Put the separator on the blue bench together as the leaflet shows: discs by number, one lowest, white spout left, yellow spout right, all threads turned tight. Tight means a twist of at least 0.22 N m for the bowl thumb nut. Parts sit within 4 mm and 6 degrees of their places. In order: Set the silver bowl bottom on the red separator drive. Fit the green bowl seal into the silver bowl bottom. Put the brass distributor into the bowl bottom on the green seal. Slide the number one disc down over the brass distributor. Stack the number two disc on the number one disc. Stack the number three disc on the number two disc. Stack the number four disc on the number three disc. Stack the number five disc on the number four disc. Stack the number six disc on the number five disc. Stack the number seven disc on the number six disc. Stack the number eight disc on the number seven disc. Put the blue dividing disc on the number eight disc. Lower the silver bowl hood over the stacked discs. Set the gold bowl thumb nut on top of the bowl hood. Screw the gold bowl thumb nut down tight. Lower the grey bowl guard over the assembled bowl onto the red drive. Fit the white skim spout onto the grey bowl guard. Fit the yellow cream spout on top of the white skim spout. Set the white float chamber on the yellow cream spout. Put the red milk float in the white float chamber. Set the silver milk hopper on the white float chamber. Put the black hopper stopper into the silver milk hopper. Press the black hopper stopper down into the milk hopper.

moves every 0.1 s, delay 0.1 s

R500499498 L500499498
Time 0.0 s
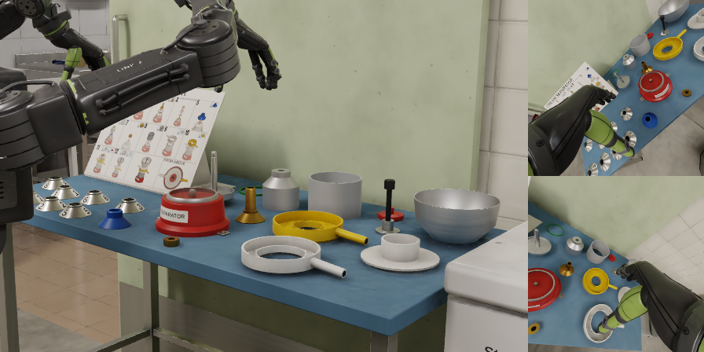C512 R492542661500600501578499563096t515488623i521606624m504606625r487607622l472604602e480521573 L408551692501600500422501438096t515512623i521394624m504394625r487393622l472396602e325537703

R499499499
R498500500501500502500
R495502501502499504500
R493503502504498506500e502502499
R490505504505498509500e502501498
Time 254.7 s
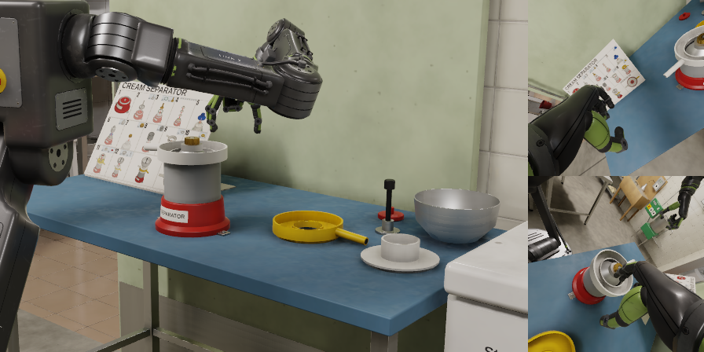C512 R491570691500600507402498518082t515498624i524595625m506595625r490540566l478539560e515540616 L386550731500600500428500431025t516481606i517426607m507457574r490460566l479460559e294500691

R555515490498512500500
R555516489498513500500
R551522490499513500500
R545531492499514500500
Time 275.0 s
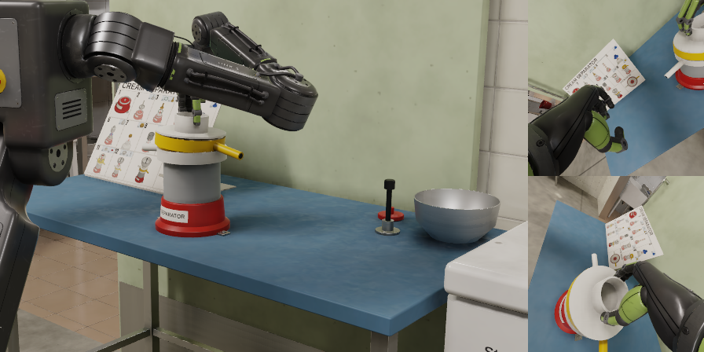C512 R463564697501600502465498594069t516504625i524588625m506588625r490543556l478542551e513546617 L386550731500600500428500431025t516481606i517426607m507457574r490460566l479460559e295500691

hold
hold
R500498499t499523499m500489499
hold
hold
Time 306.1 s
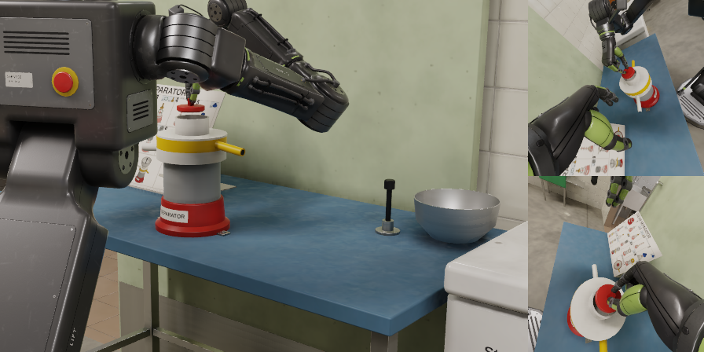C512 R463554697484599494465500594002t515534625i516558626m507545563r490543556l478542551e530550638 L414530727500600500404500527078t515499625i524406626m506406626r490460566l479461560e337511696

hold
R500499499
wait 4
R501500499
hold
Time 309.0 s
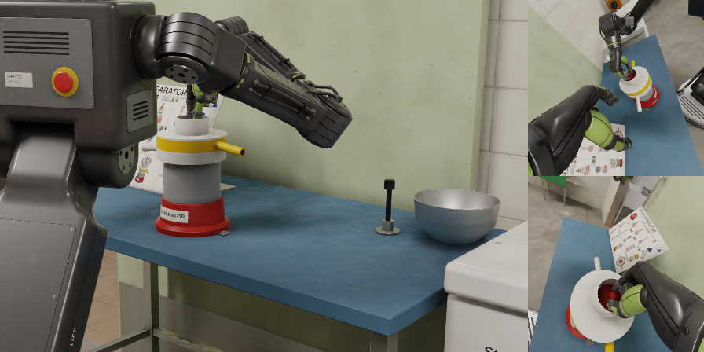C512 R464565697483598496464498593009t515530625i515562626m507545563r490543556l478542551e531556631 L414530727500600500404500527078t515499625i524406626m506406626r490460566l479461560e337511696

R499498499m500497506r500497504l501497504
R499493499m500499506r500499505l501499505
R500486499m500500504r500499504
R500476499m499501504r500500504l500500503
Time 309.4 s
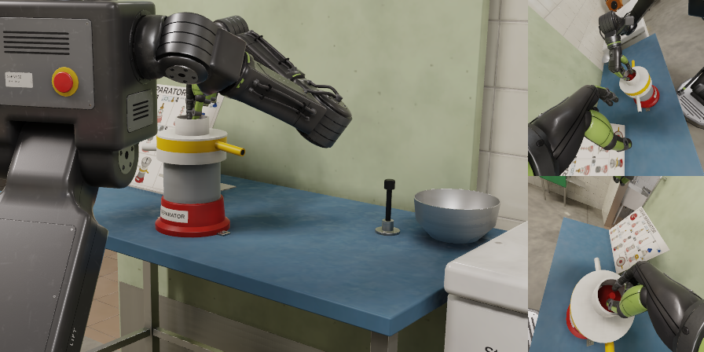C512 R464564697483598496464498593007t515530625i516563626m507542569r490540561l479539556e530556632 L414530727500600500404500527078t515499625i524406626m506406626r490460566l479461560e337511696

R500470499
R500474499r500500502l500500502
R500482499m500500502
R500490498
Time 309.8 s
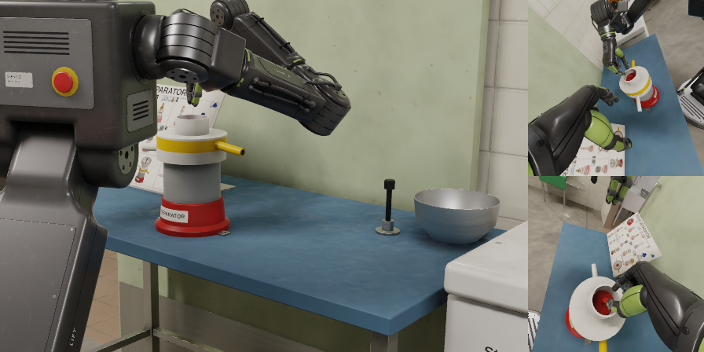C512 R464554697483598496464498593008t515530625i516563626m506543573r490540565l479539559e530550637 L414530727500600500404500526078t515499625i524406626m506406626r490460566l479461560e337511696

hold
hold
hold
Rt499499500i500502500
Rt499490502i500512502m499501512
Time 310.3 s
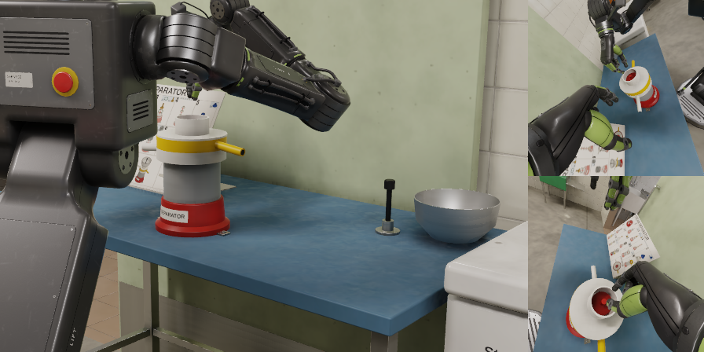C512 R464551697483598496464498593008t515530625i516563626m506543574r490540566l479539560e530549637 L414530727500600500404500527078t515499625i524406626m506406626r490460566l479461560e337511696

Rt499475502i502526502m499512532
Rt500465499i506534499m499540546
Rt501468497i505529496m501559536
Ri506517496m501545516
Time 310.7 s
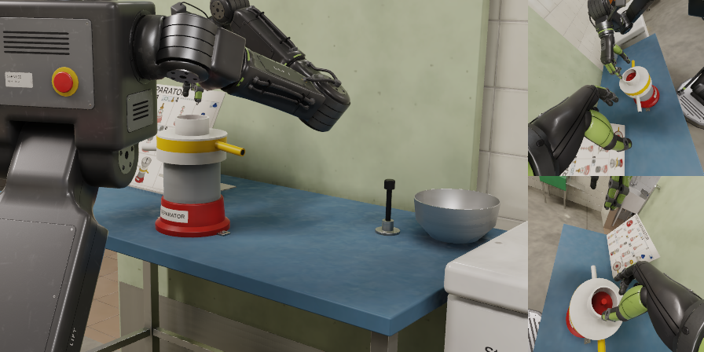C512 R464551697483598496464498593065t515501626i519595627m505568618r490540566l479539560e530549637 L414530727500600500404500526078t515499625i524406626m506406626r490460566l479461560e337511696

Rm501526502
hold
Rt500499500
R500496499500501500500t500518502i500488501m500489500
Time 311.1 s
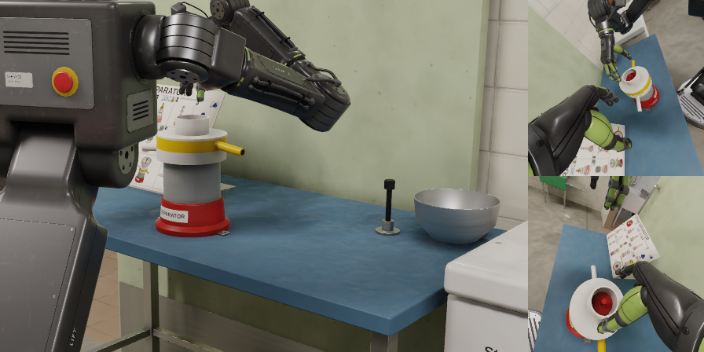C512 R464551697483598496464498593096t515488623i524604625m506606626r490540566l479539560e530549637 L414530727500600500404500526078t515499625i524406626m506406626r490460566l479461560e337511696

R502490499500503499500
R511492498501505499500i500489500m500489500
R526503495501508499500t500510499i500492499m500489499
R540514492500511499500t500512500i500491500m500489500
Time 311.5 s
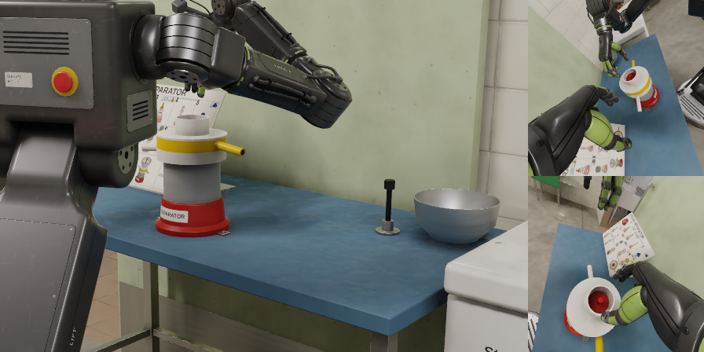C512 R467549696484599497470498595071t516506625i524591626m506593626r490540566l479539560e531547637 L414530727500600500404500526078t515499625i524406626m506406626r490460566l479461560e337511696

R552520490500513498500t500513500i500489500m500488500
R557523490500514498500t500504500i500489500m500488500
R558523490500514498500t500502500i500494500m500495500
R557523490500515498500t500502500i500495500m500495500
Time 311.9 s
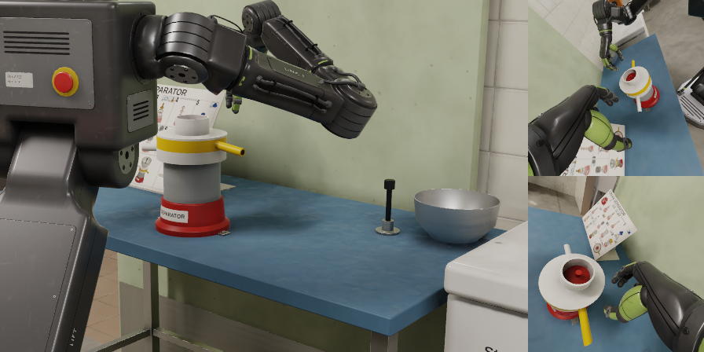C512 R490559693486599500489498599045t515517625i524577626m506577625r490540566l479539560e540549619 L415530727500600500404500527078t515499625i524406626m506406626r490460566l479461560e337511696

R557523491500515498500m500497500
R557522491499515498500t500501500m500499500
R557522490499515497500t500505499i500496499m500496499r500500499l500500499
R557523490500514497500t500501500i500499500m500499500r500500501l501500500
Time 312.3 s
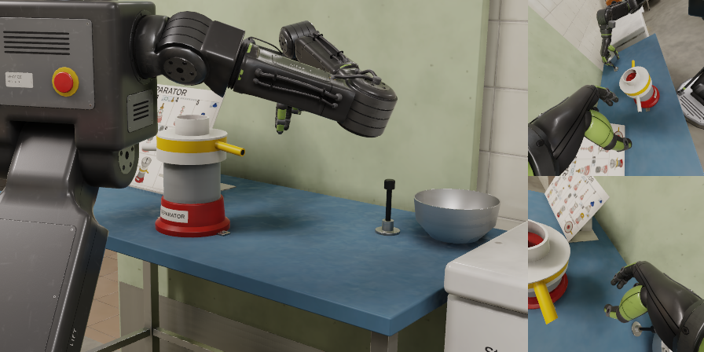C512 R516569689488599502512499599040t515519625i524574626m506575625r490540566l479539560e546545598 L415530727500600500404500526078t515499625i524406626m506406626r490460566l479461560e337511696

R556523490500514498500r500500501
R556522491500515498500
R557522491500515498500
R557523491499515498500
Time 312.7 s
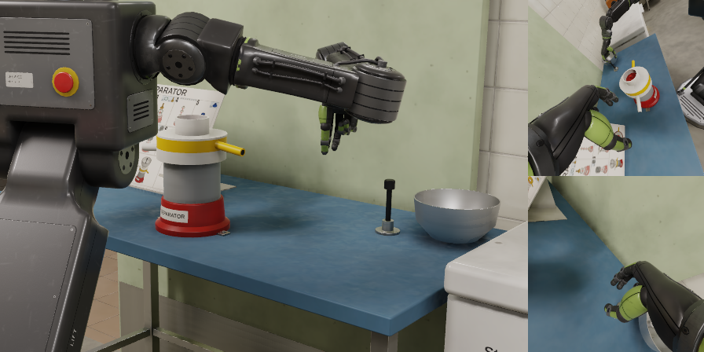C512 R542579686492600504533499594038t515520625i524573626m506573625r490540567l479539560e548538585 L415530727500600500404500526078t515499625i524406626m506406626r490460566l479461560e337511696

R556522491499515498500
R556522490499515498500r500500499
R557522490499515497500
R556523491498515497500
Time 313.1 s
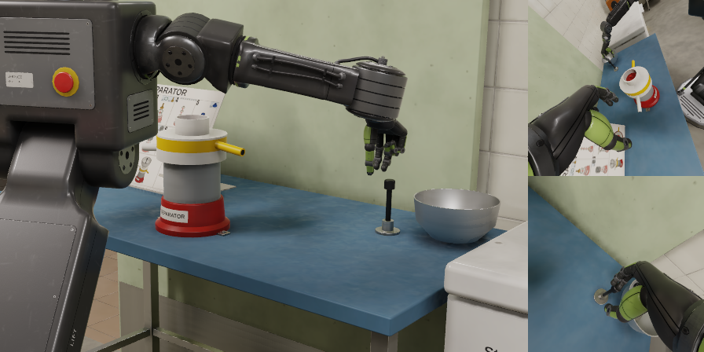C512 R567590682495600504554499584038t515520625i524573626m506573625r490540566l479539560e548537583 L415530727500600500404500526078t515499625i524406626m506406626r490460566l479461560e337511696

R555523492498515498500
R555522492499514498500
R555521492499514498500
R550521493499514498500
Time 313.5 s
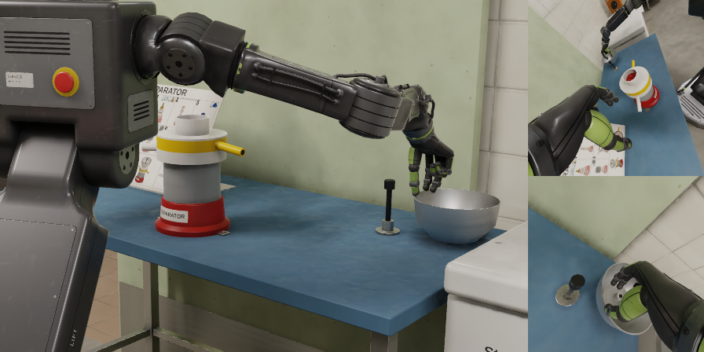C512 R593600678498600502571500570038t515520625i524573626m506573625r490540566l479539560e546544588 L415530727500600500404500526078t515499625i524406626m506406626r490460566l479461560e337511696

R539521495499512497500
R523520497499508498500
R508516499500504499500
R500510500
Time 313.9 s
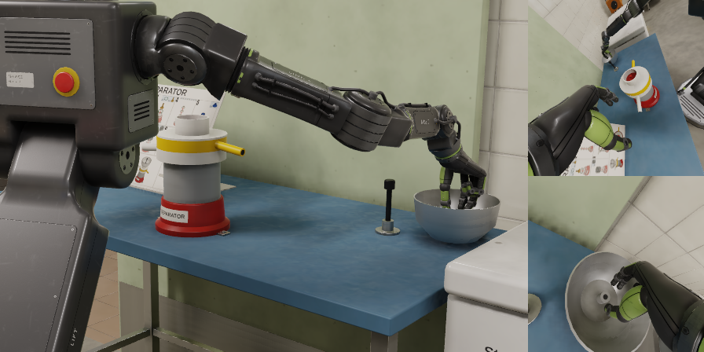C512 R608610676499600501581500559038t515520625i524573626m506573625r490540566l479539560e544551599 L415530727500600500404500526078t515499625i524406626m506406626r490460566l479461560e337511696

R498505501
hold
R498499500
hold
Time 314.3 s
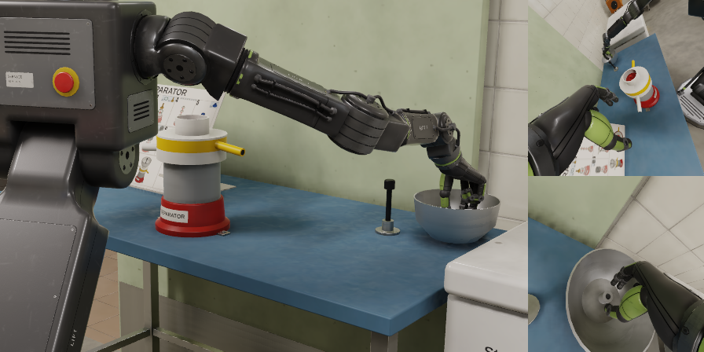C512 R608613676500600501581499558038t515520625i524573626m506573625r490540566l479539560e543553600 L415530727500600500404500526078t515499625i524406626m506406626r490460566l479461560e337511696

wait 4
R498497499
hold
R498498499
hold
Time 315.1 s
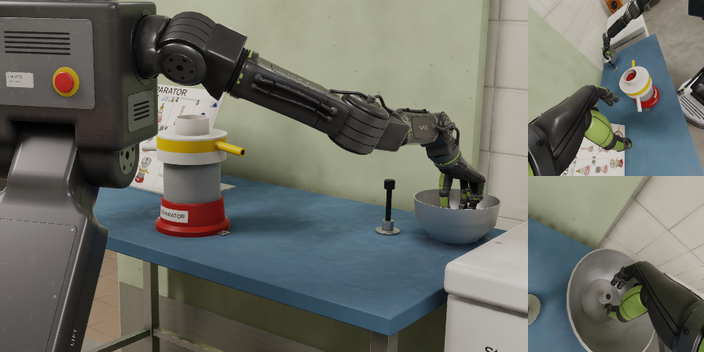C512 R608613676500600501581499558038t515520625i524573626m506573625r490540566l479539560e543553600 L415530727500600500404500527078t515499625i524406626m506406626r490460566l479461560e337511696

hold
R499505500
R498511499499500499500
R498513499
R499511500
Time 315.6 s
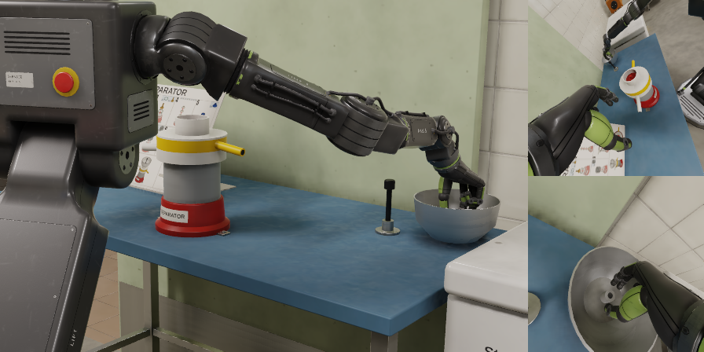C512 R608615676500600501581499558038t515520625i524573626m506573625r490540566l479539560e542554601 L415530727500600500404500526078t515499625i524406626m506406626r490460566l479461560e337511696

R499506500
hold
R498498499
Rt500506500i500494500m500495500
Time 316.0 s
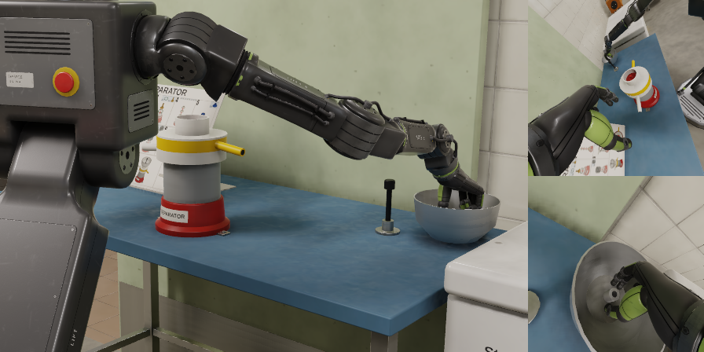C512 R608619676501600500581499558038t515520625i524573626m506573625r490540566l479539560e541556602 L415530727500600500404500527078t515499625i524406626m506406626r490460566l479461560e337511696

hold
Rt500505500i500494500m500495500
Rt500505500i500494500m500495500
Rt500505500i500494500m500495500
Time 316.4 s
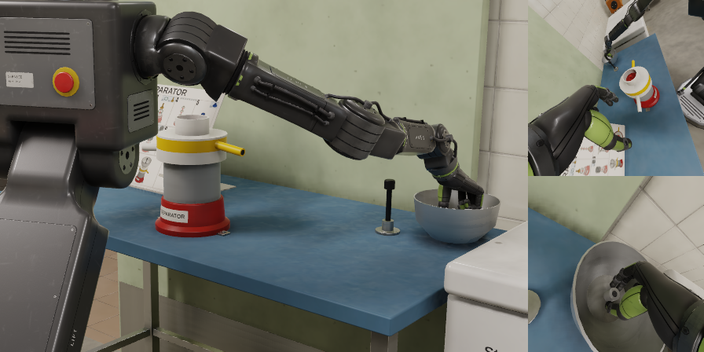C512 R608619676501600501581499558027t515526625i524567626m506568625r490540566l479539560e541556602 L415530727500600500404500526078t515499625i524406626m506406626r490460566l479461560e337511696

Rt499505500i500493500m500495500
Rt499502500i500499500m500494500
Rt500505499i499496499m500498499
Rt502516495i499492497m500494497r500500498l500500498
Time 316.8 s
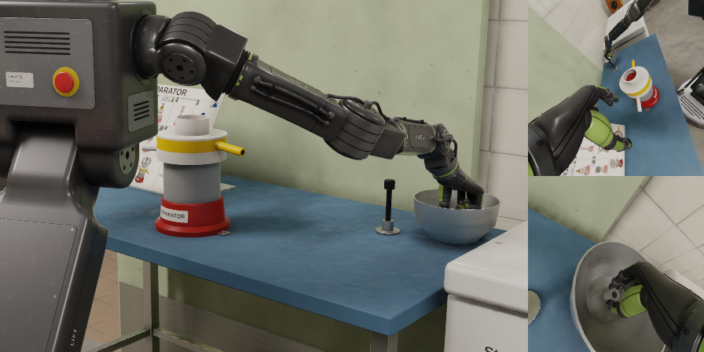C512 R608619676501600501581499558020t515528625i524562626m506563626r490540566l479539560e541556602 L415530727500600500404500526078t515499625i524406626m506406626r490460566l479461560e337511696

R499499499t502520493i498490496m500492496r500500497
Rr500500497l500500497
Rt502519494i498489497m500491496r500500497
Rr500500497l501500498
Rr500500497l501501498
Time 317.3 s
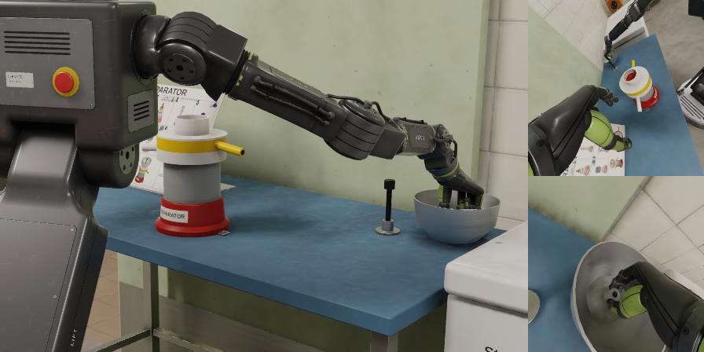C512 R608619676501600501581499558017t515530624i524561626m506563625r490540562l479539556e541556602 L415530727500600500404500526078t515499625i524406626m506406626r490460566l479461560e337511696

hold
R499497499r500500497l500500498e502496501
R499491499
R499482499r500501498l500500498
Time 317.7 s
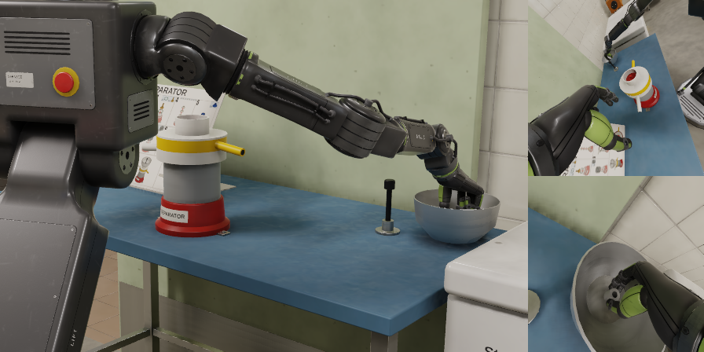C512 R608619676501600500581499558017t515530624i524561626m506563625r490540559l479540554e542555602 L415530727500600500404500527078t515499625i524406626m506406626r490460566l479461560e337511696

R499467500500496500500t502522493i498488496m500490496l500501498
R498453500500492500500t503524491i498487495m499489495r499501499
R497442500501488500500t503526490i498486495m499487495r499501499l500501499
R492439500500485500500i497486495l500501499
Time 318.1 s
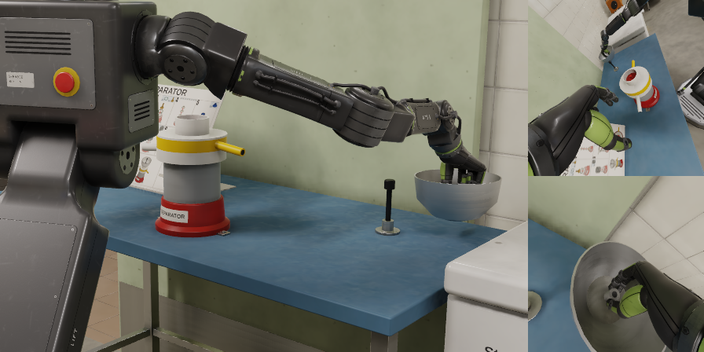C512 R608604676501600501576499565016t515530624i524561626m506563625r490541557l479541552e545549598 L415530727500600500404500526078t515499625i524406626m506406626r490460566l479461560e337511696

R479443502500483500500r500501499
R464452505500483501500r500501499
R451465506500483501500
R444475507500484500500
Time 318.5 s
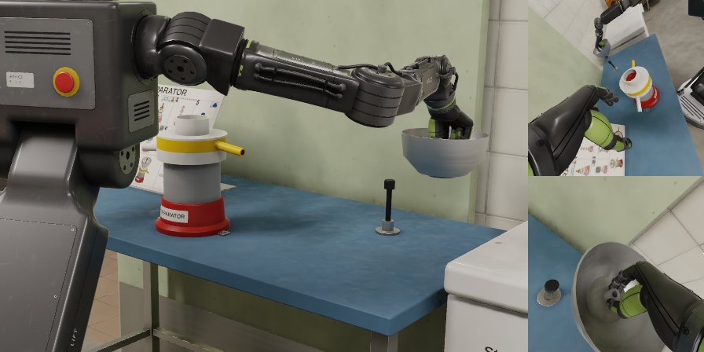C512 R597581678501600501558499582016t515531624i524561626m505563626r490542556l478542551e548540591 L415530727500600500404500527078t515499625i524406626m506406626r490460566l479461560e337511696

R440481507500485500500
R440482508500486501500
R439483508500486501500
R439483508500485501500
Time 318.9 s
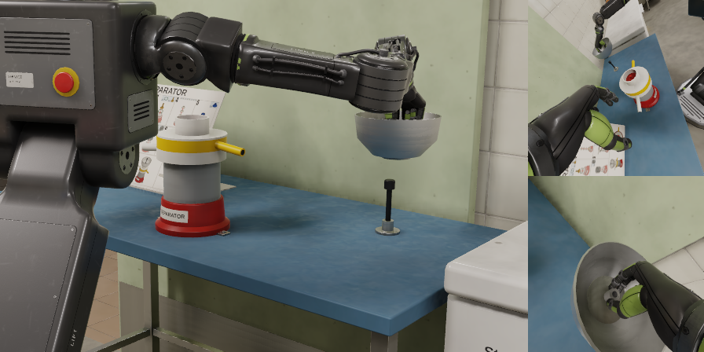C512 R571573681501600500538499593016t515531624i524561626m505563626r490542556l478542551e548533584 L415530727500600500404500527078t515499625i524406626m506406626r490460566l479461560e337511696

R440482508500485501500
R440482508500485501500
R440482508500486501500e500510516
R440482508500486501500
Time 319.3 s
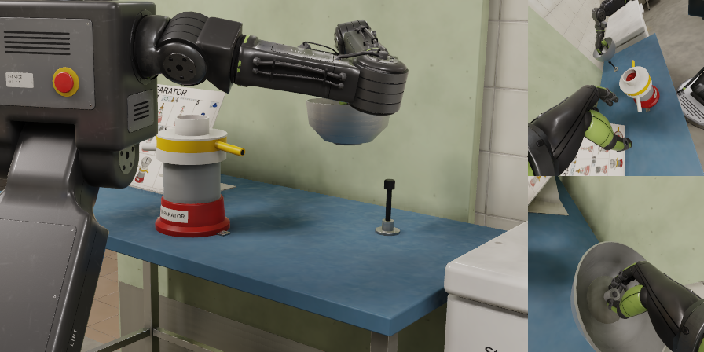C512 R545567685501600500516500599016t515531624i524561626m505563626r490542556l478542551e549534585 L415530727500600500404500526078t515499625i524406626m506406626r490460566l479461560e337511696

R440482509500485501500
R439482508500485500500
R440482508501485500500
R441482508501485501500
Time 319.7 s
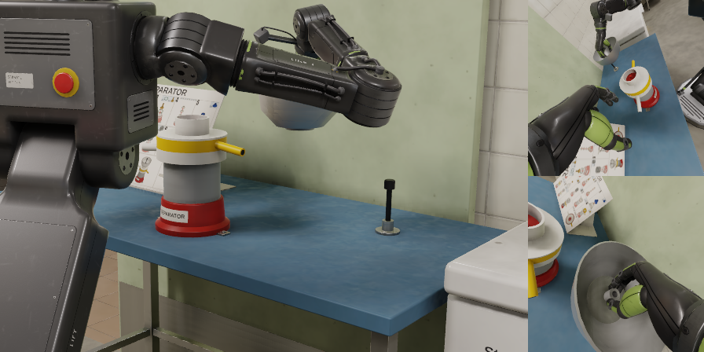C512 R519560688501600501494500600016t515531624i524561626m505563626r490542556l478542551e548540597 L415530727500600500404500527078t515499625i524406626m506406626r490460566l479461560e337511696

R441482508500486501500
R440482508500486500500
R440482507500485500500
R440482507500485500500
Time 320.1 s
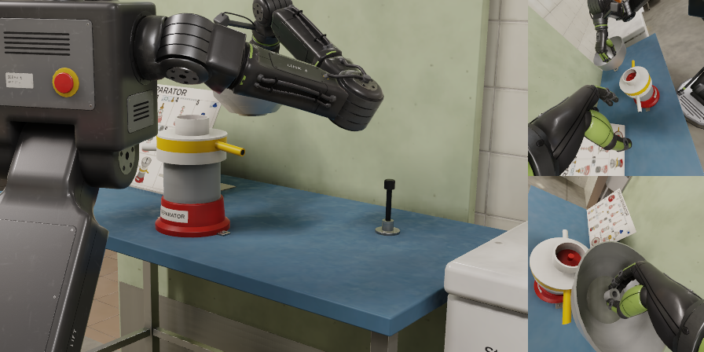C512 R493552692501600501472499596016t515531624i524561626m505563626r490542556l478542551e543545617 L415530727500600500404500526078t515499625i524406626m506406626r490460566l479461560e337511696

R442482507500486500500
R444484507500486500500
R456497505500486501500
R470510503500488501500
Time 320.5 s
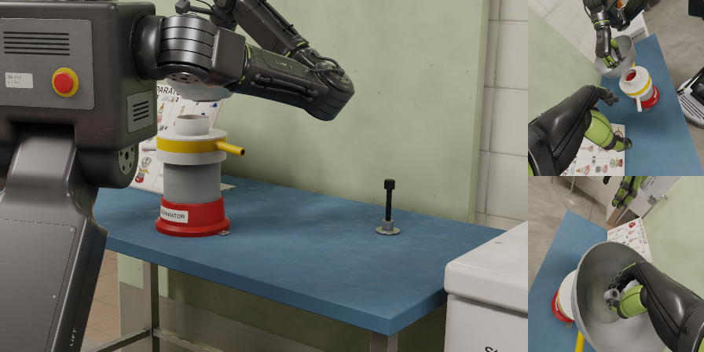C512 R469546696501600501451500587016t515531624i524561626m505563626r490542556l478542551e532544638 L414530727500600500404500527078t515499625i524406626m506406626r490460566l479461560e337511696

R486515501500492501500
R497513499501496501500
R501508498501498500500
R501503498
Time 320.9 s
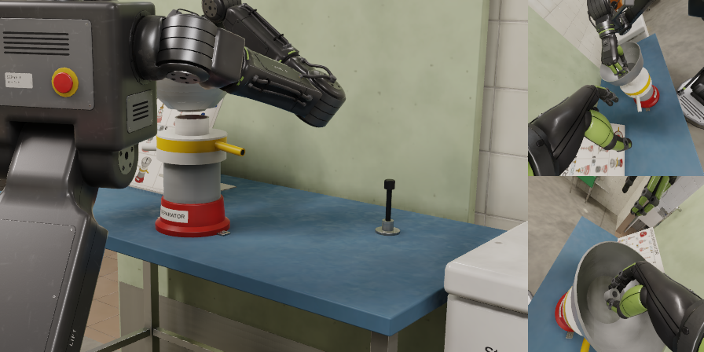C512 R463553696500600501442499582016t515531624i524561626m505563626r490542556l478542551e528547641 L414530727500600500404500526078t515499625i524406626m506406626r490460566l479461560e337511696

hold
hold
hold
hold
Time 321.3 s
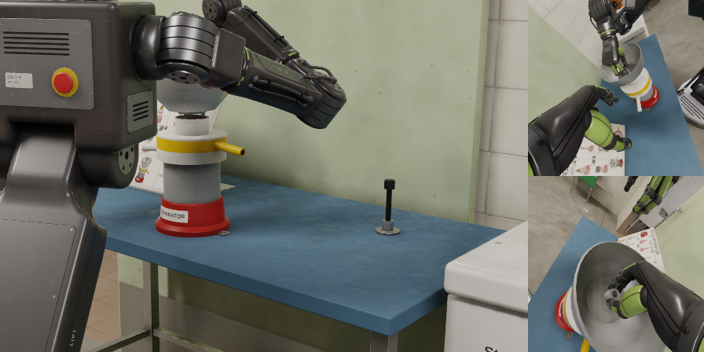C512 R463553696501600501442499581016t515531624i524561626m505563626r490542556l478542551e528548640 L414530727500600500404500526078t515499625i524406626m506406626r490460566l479461560e337511696

hold
hold
R500499499
R501499499
hold
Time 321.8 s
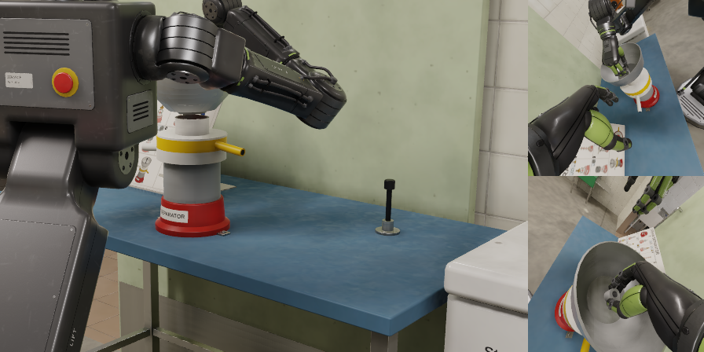C512 R463554696501600501442499581016t515531624i524561626m505563626r490542556l478542551e528548640 L414530727500600500404500526078t515499625i524406626m506406626r490460566l479461560e337511696

hold
hold
R500500498501500502500
R500502498502500503500
R500504498
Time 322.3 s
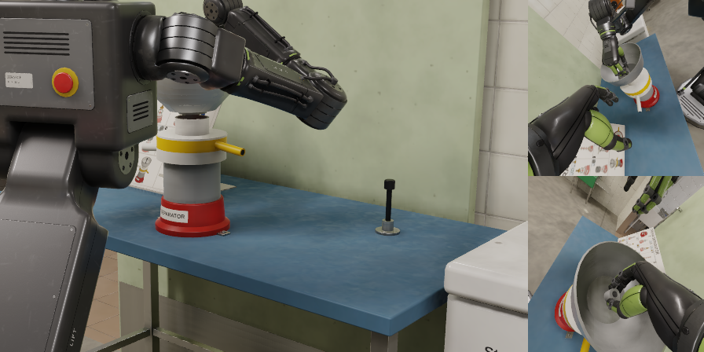C512 R464554696500600502442498582016t515531624i524561626m505563626r490542556l478542551e529549639 L414530727500600500404500527078t515499625i524406626m506406626r490460566l479461560e337511696

R500506498501500501500
R500506498
R500505499
Rt503525491i497485494m500487493r500501500
